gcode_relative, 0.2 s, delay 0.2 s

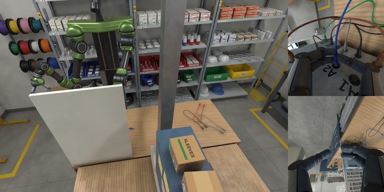R 431 -499 363, 47 17 -87, -34 94 0, 22, tips 0 -20 130, 12 19 130, -12 18 131. L 731 -113 189, 10 -70 -71, 11 71 -69, 4, tips 0 11 126, 12 -10 129, -12 -10 131. Base. Camera 1506 174 1113, -78 9 -63, 14 99 -3

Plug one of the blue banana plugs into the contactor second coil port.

T1 G91 G1 X-0.5 Y0.0 Z0.2
T2 G91 G1 X4.5 Y0.5 Z0.4 A0.0 B0.0 C0.0 S0.0
